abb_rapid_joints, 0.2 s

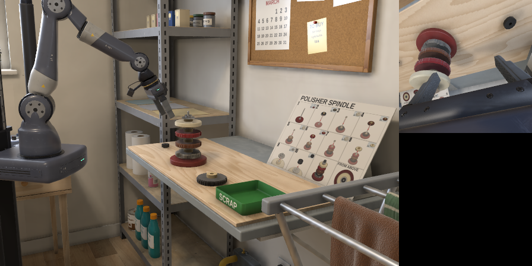R joints -27 19 101 0 33 -8, 477 217 1027, 40 21 -89, -56 83 -6, 110. Torso joints 511. Base. Camera 950 -1282 1277, -22 95 -21, 97 22 0
MoveAbsJ [-27.3,19.2,100.7,0.4,32.9,-7.9], vmax, fine, tool0;
g_MoveTo 110.0;
Set_torso [510.8];
Set_base [0.0,0.0,0.0];

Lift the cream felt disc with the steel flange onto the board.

MoveAbsJ [-23.1,17.6,102.2,0.2,27.6,-4.8], vmax, fine, tool0;
